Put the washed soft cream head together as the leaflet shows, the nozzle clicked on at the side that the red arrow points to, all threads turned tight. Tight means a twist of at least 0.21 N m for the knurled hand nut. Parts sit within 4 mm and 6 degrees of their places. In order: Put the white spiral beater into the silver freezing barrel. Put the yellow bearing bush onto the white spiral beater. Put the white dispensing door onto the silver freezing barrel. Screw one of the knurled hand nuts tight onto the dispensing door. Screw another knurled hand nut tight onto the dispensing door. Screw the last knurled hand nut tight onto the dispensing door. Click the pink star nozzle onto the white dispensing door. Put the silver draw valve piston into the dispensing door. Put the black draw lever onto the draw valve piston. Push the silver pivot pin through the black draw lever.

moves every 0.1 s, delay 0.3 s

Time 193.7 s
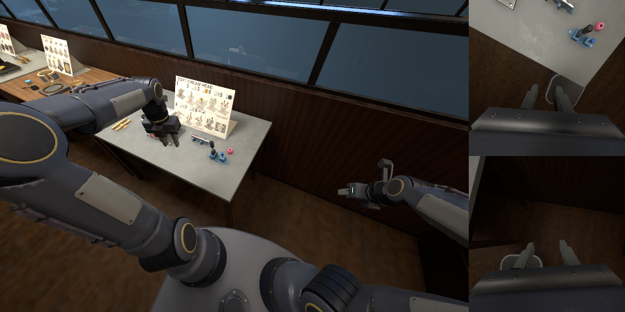C552 R606638311508591540598500481052e583535229 L437618352500600500600500495036e430536278

B514480537
B516476545
B518472553
B520470558
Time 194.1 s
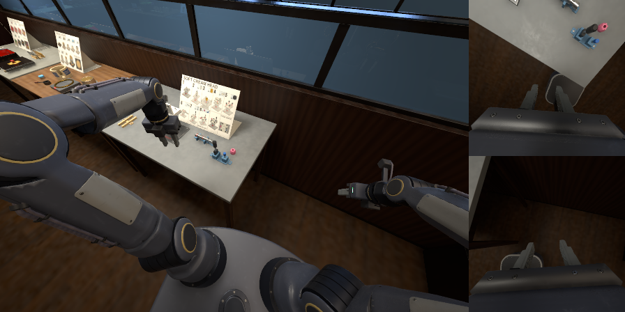C552 R606638311508591540598500481052e585535230 L437618352500600500600500495036e431536277

B523466564
B526463570
B527462574
B528460578
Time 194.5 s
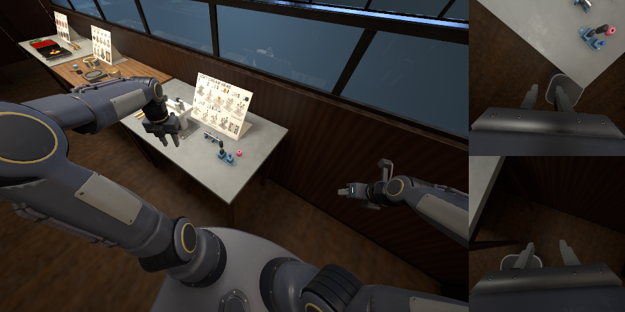C552 R606638311508591540598500481052e586535232 L437618352500600500600500495036e432536277

B530458581
B531456583
B532456585
B531456584
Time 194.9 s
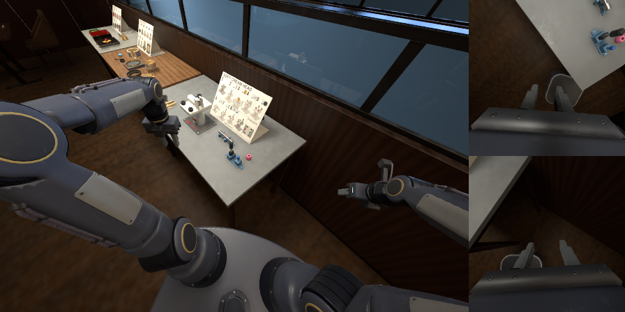C552 R606638311508591540598500481052e587535232 L437618352500600500600500495036e432536277

B532455587
B532456586
B531457584
B530458580
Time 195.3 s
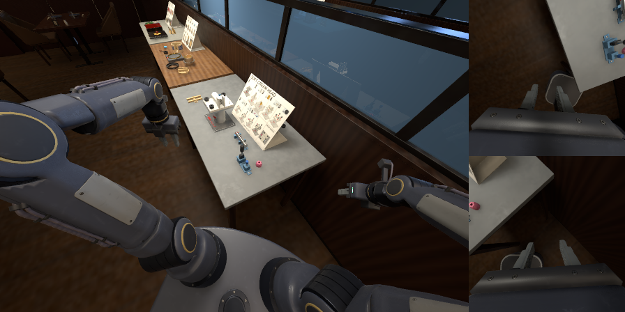C552 R606638311508591540598500481052e584535229 L437618352500600500600500495036e430536278

B527461575
B527462574
B525465568
B522468561
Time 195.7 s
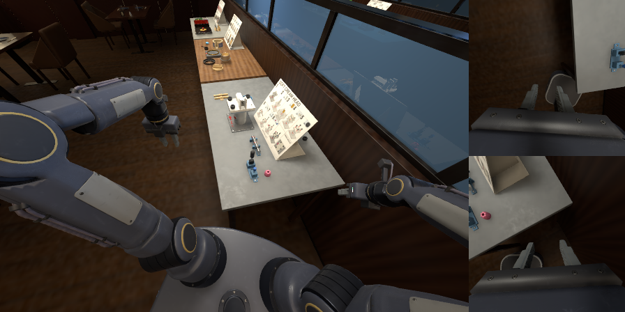C552 R606638311508591540598500481052e586535232 L437618352500600500600500495036e431536277

B520470556
B517474549
B514478541
B512482535
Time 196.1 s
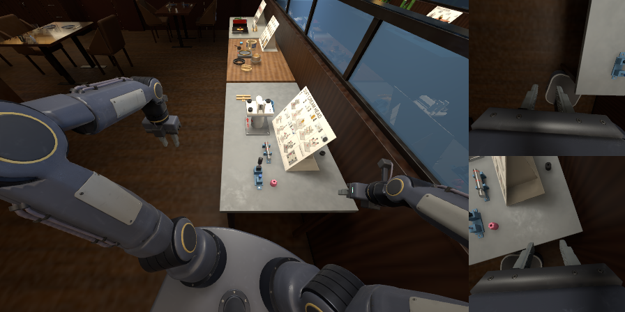C552 R606638310508591540598500481052e583535229 L437618352500600500600500495036e430536278

B509486526
B506490517
B503494510
hold
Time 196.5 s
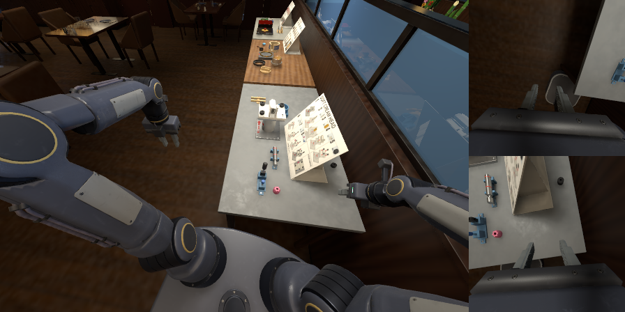C552 R606638310508591540598500481052e583535229 L437618352500600500600500495036e430536278

hold
hold
hold
hold
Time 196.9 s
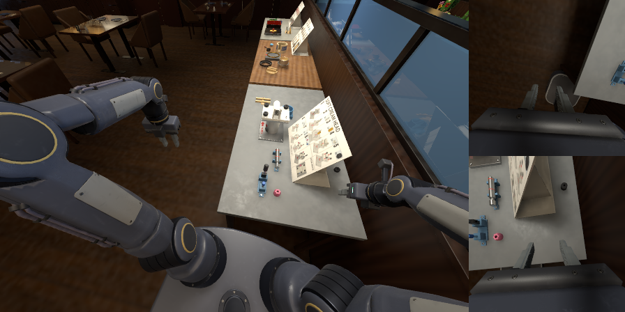C552 R606638310508591540598500481052e583535228 L437618352500600500600500495036e430536278

hold
R510512498 L515505495498508500524
R520524497500499500500 L530511491496516500500
R528531498 L540515490495521501500
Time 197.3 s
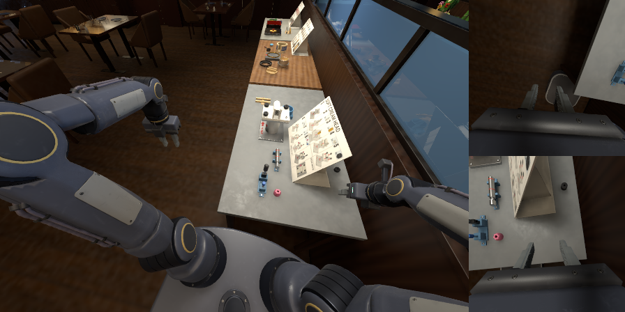C552 R606638310508591540598500481052e583535229 L437618352500600500600500495036e430536278

R529533500e511507548 L543515489495522502500
R529535503500499500500e521514545 L546515488495523502500
R530537507e530520540 L549516487495525502500
R529536513501499500500e534525534 L549516487495526503500
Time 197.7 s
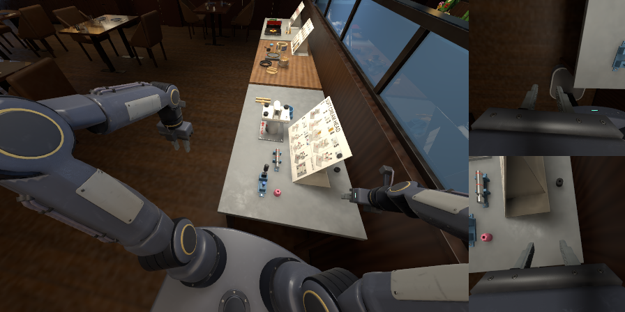C552 R615648310507592540598500482052e581534243 L449623349498600495596500473041e430537281

R528534520501499500500 L551517487495527503500
R526529529501498499500 L551517488495526504500
R522524537 L551518488495527504500
R517516541 L550518488496527504500
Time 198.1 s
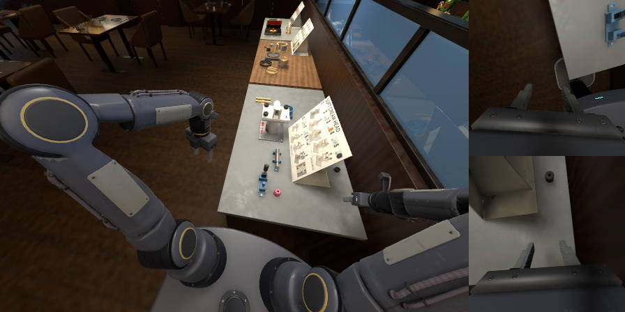C552 R627664315506592540599501483052e592542261 L470630345491599489580501440060e432539292

R511508542500499500500 L550518488497527505500
R508502540 L550518488498527505500
R507500538 L550518489498527505500
R506500536 L549519490498526506500
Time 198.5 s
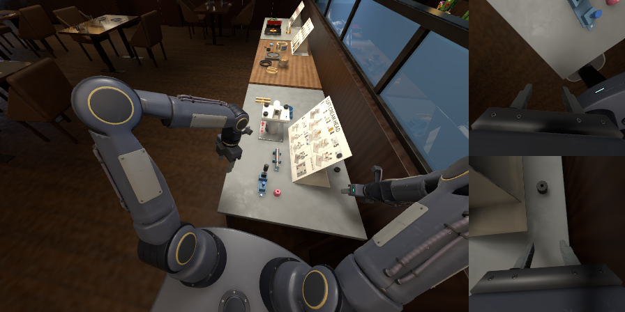C552 R635673331506591540599500485052e599554275 L492638340479597488550500413060e443544308

R506500535 L550520490499526506500
R506500536e491519526 L550521490500527506500e555526515
R506499536e490521526 L550522490501528506500e556528510
R505500534 L548523492501527506500
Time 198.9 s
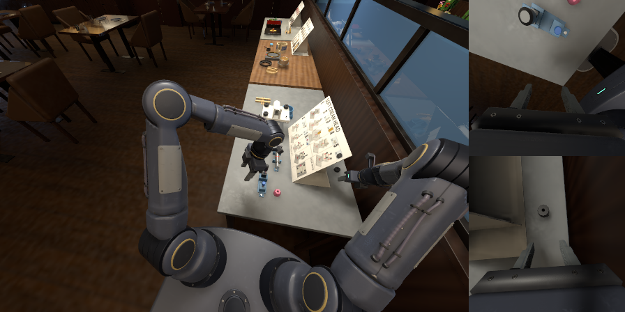C552 R638674347505592540599500485052e596561287 L513646336467594495513500401060e463552321

R505500532 L549525492502527505500
R504500524 L547527493503527505500
R501499511 L544530493503527505500
R499498502 L535532495503523504500
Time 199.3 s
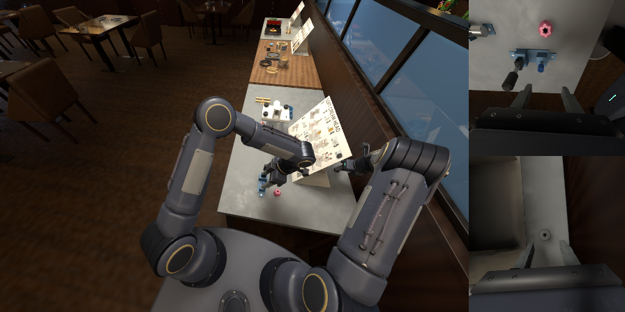C552 R641675362506592540599500485052e593569297 L535656332460591511473499404060e487563325

L520530498503517502500
L508522500502511501500
L502510500
hold
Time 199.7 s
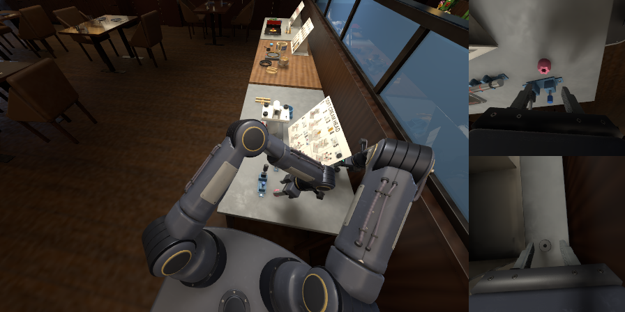C552 R641675366506592540599500485052e592573301 L551669330460587529441500419060e507575321

hold
hold
hold
hold
L497499500
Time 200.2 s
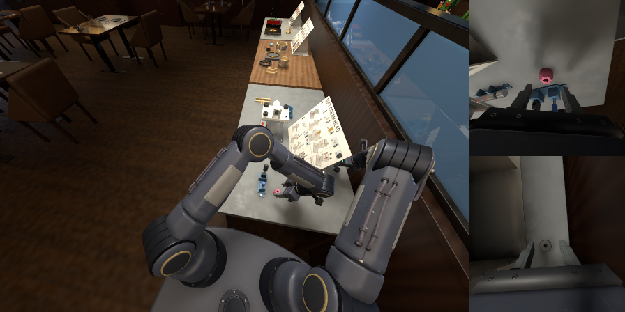C552 R641675366506591540599500485052e592573300 L553673330461586532436500423060e511578319

hold
hold
L499500500
hold
R499500499 L499501500
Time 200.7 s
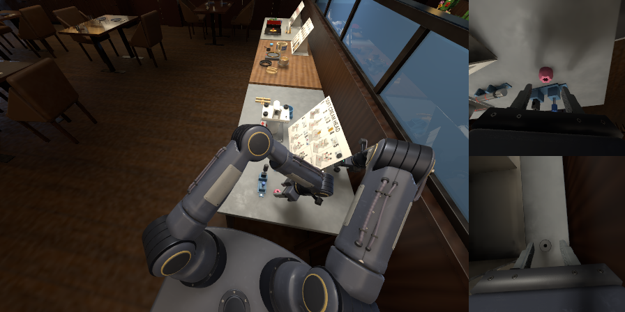C552 R641675366506591540599500485052e592573300 L552673331461587532436500423060e510578320

R497509500 L498510502
R496519500 L498522504
R496523500 L499526503e506520506
R498520500500500499464 L499523500500500500463
R498511500 L499514499
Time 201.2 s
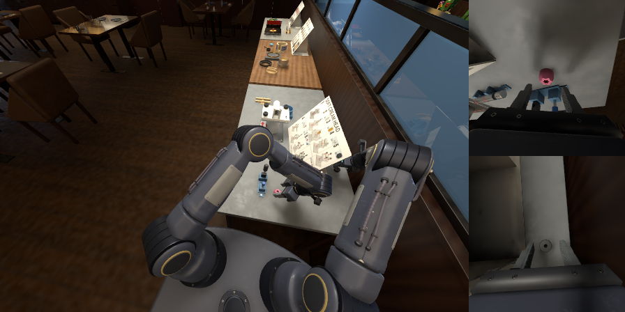C552 R641677367506591540599500485052e592574301 L552676332461587532436500423060e511579320

R499503499
hold
hold
hold
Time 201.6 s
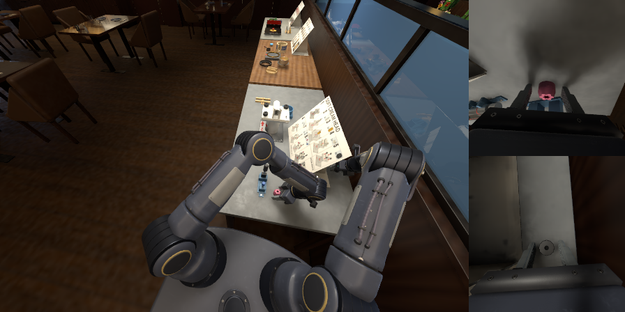C552 R640685367506591540599500485038e594579303 L552685332461586532436500423060e513586321

hold
hold
R499498500 L499497500
R499489499 L499485499499499498500
R498478496 L498469499496498495500
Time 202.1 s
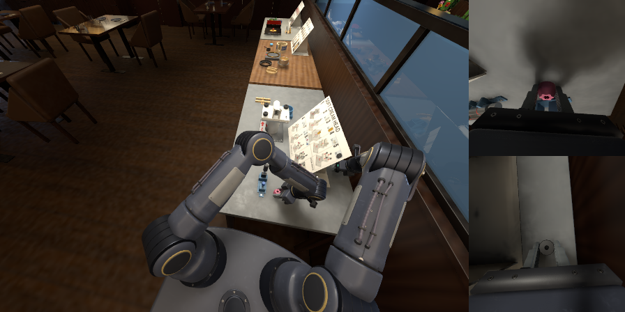C552 R640685367506591540599500485027e594579302 L552684332461587532436500423034e513586321

R496475485 L492455500492497490500
R493480472 L484451501489495486500
R492486464e501474479 L475454504487494484500
R492489461e503475477 L467458507487494483500
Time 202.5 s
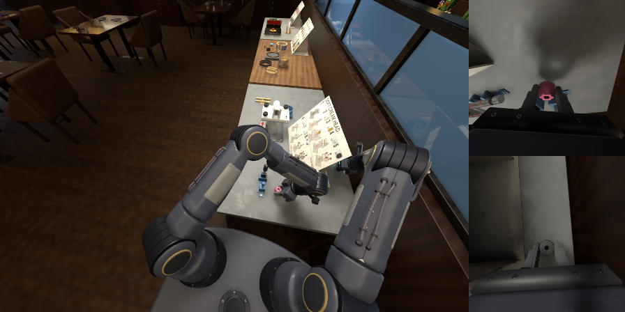C552 R640679365506591540599500485027e593576301 L552676332465590528437500422034e509581322

R492493460e505478476 L460464508487494482500
R492494459e507480475 L457468509487494482500
R491495457e507481473 L453472511487494481500e413487498
R491494458e507482472 L452475512488494481500e416493490
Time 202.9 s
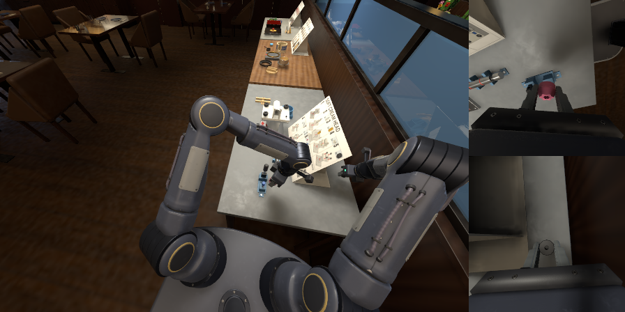C552 R638674351507591540599499485027e594564292 L541657334487599510444501417034e483565328

R489491459e504482470 L452477512489494482500e422497482
R486485459e497478467 L452478512490495482500
R479474462e486472465 L450478513490494481500
R473465468500499501500e475469465 L450479513490494480500
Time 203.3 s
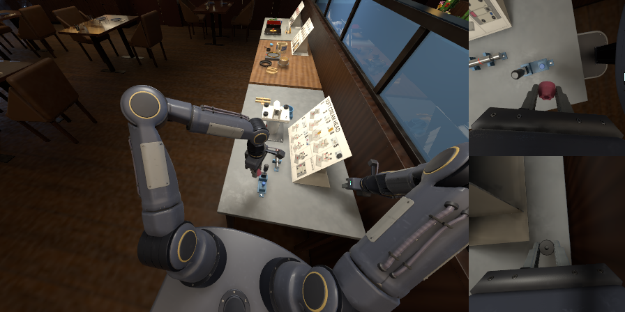C552 R635672333507591540599499485027e597555280 L522646339514599493452500413034e447558327

R467460477500488501500e473472463 L450479514490494480500
R463459484500474500500e478477460 L450479514490494480500
R460459490500463500500 L451478514491495480500
R456459494499457501500 L450477515491495479500
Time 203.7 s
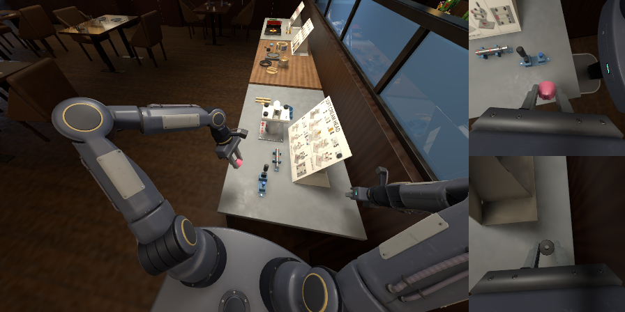C552 R626660319505591541599500488027e592544265 L501637344542589482459501409034e419559314

R457462498499456500500 L452476514492494480500
R459465501500458500500 L453475514493494480500
R465472502500465500500 L458476512494495482500
R474482502499476501500 L468480509495497487500e484522494
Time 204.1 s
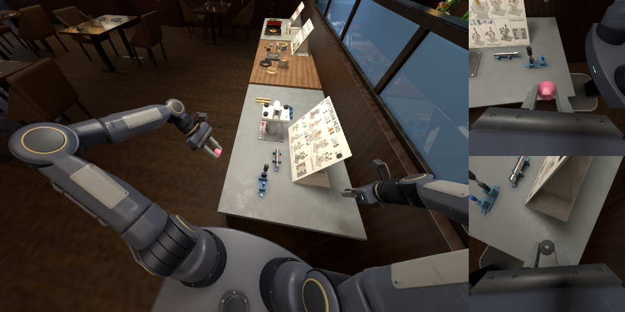C552 R609643315484591538592500540027e585536248 L481627350567570476467500406034e400566302

R486490501500487501500 L482488505497499493500e491514499
R496496500500495500500
R500499499500499500500
hold
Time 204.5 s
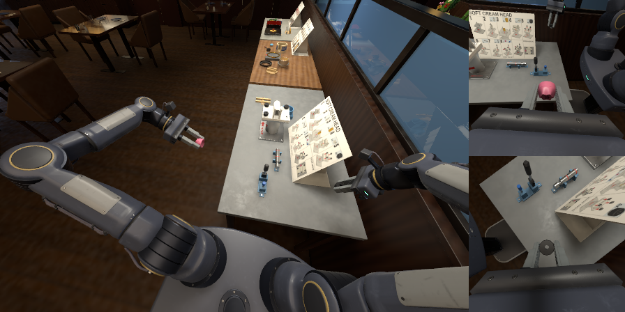C552 R595633316469591526565500576027e584535243 L465618355583551477473500404034e391574296

L500499499
hold
B500501499
B498503494
B495507486
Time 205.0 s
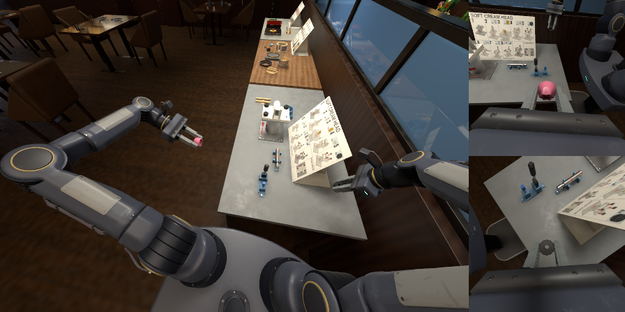C552 R595633316469591526564500577027e584535243 L464618355583550477473500404034e390576296

B492512477
B490517469
B488521462
B486524454
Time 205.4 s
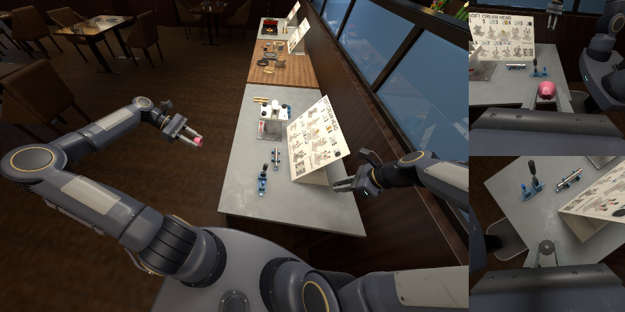C552 R595633316469591526564500577027e584535244 L464618355583550477473500404034e390576295

R500499499 B484528448
B482531441
B480534436
B479538430
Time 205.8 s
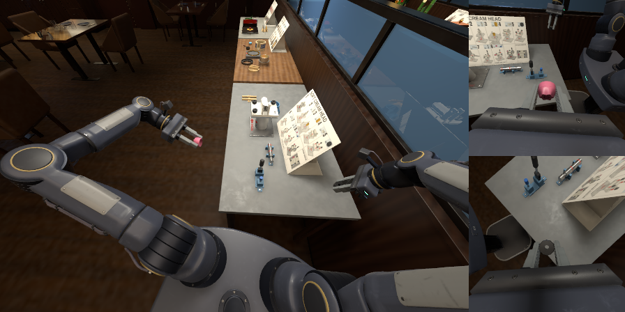C552 R595633316469591526564500577027e585535245 L464618355583550477473500404034e390576294

B478540426
B477543422
B476544420
B475545418
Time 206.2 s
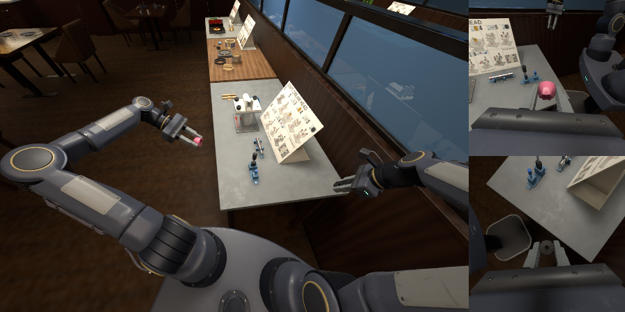C552 R595633316469591526564500577027e586535246 L464617355583550477473500404034e390576293

B475546415
B475546414
B475546415
B475546416
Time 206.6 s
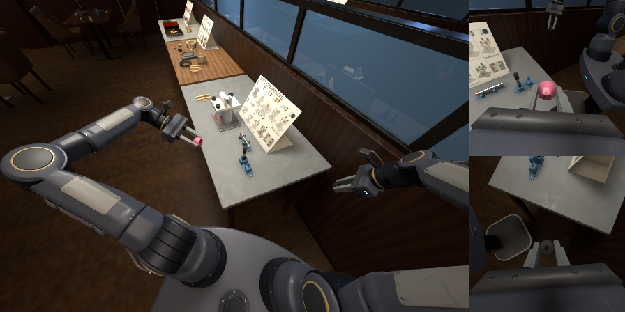C552 R595633316469591526564500577027e586535247 L464618355583550477473500404034e391576293

B476545417
B476544419
B477542422
B479539429
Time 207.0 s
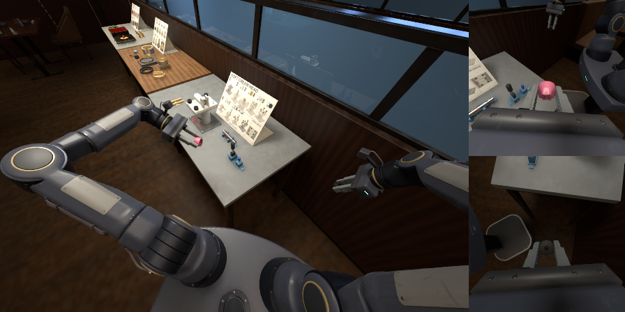C552 R595633316469591526564500577027e586535246 L464618355583550477473500404034e391576294

B480536433
B480534436
B482530444
B484527450
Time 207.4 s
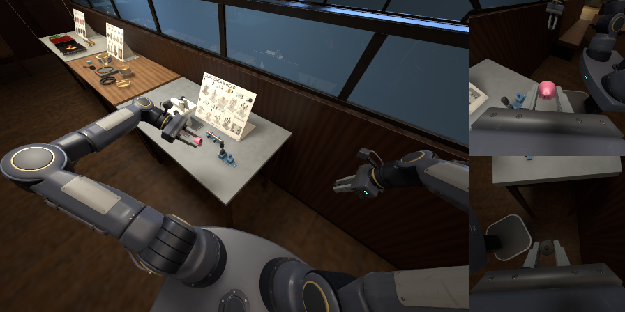C552 R595633316469591526564500577027e586535246 L464618355583550477473500404034e391576293

B487523457
B489519464
B491515472
B494511480
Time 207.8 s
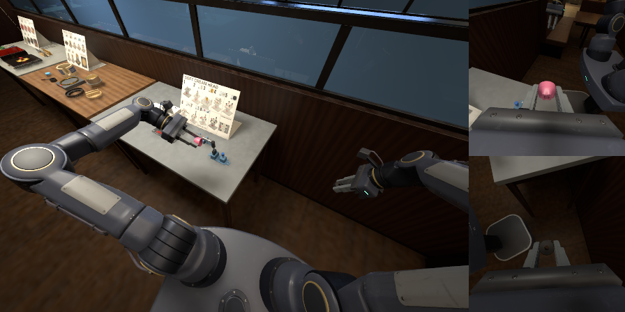C552 R595633316469591526564500577027e584535243 L464618355583550477473500404034e390576296

B496506489
B499503496
B501505499
B502510499
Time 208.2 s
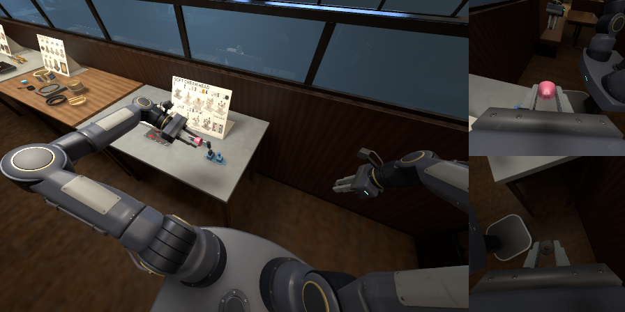C552 R595633316469591526564500577027e585535244 L464618355583550477473500404034e391576296

B503517498
L498500499500500499500 B504524497
B505531496
B506537495
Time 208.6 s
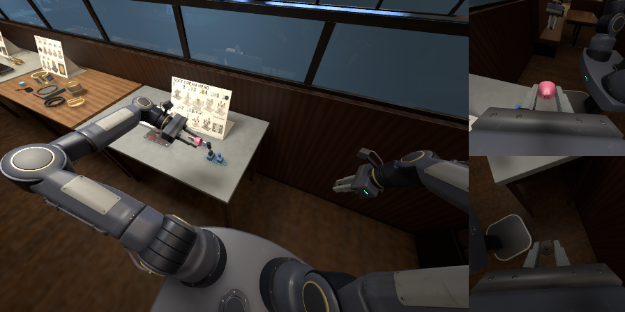C552 R595633316469591526564500577027e584535243 L464618355583550477473500404034e390576295

B508542494
B509547494
B510552493
B510558492
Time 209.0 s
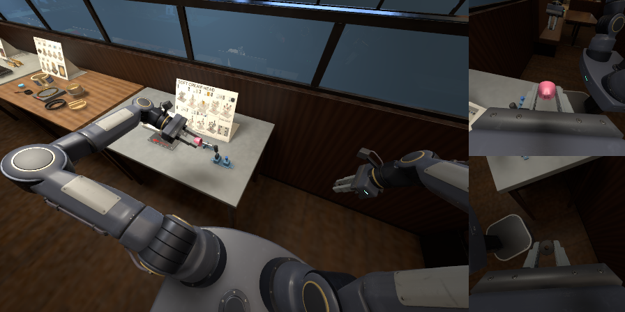C552 R595633316469591526564500577027e586535242 L464618355583550477473500404034e391576295

B511561492
B512565492
L500499499 B512568491
B512571490
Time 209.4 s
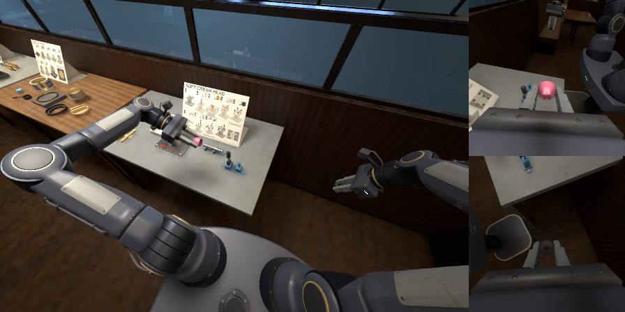C552 R595633316469591526564500577027e587535242 L464618355583550477473500404034e392576294

B513571490
B514573490
B513573491
B513574490
